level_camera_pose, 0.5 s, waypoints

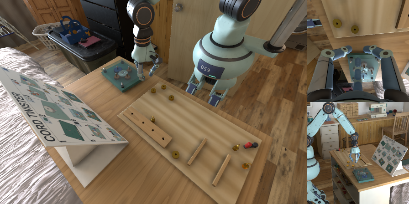R -45 410 495, -1 100 0, -97 -1 -22, 33, tips 0 -25 147, 21 12 146, -21 12 146. Base. Camera 1306, -1 78 63, 100 2 0
R489602374499600500403499478033t500500500i500500500m500500500 B500500500

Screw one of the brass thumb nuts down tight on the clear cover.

R497607368499600500418499443035t500499501i502501500m498501501
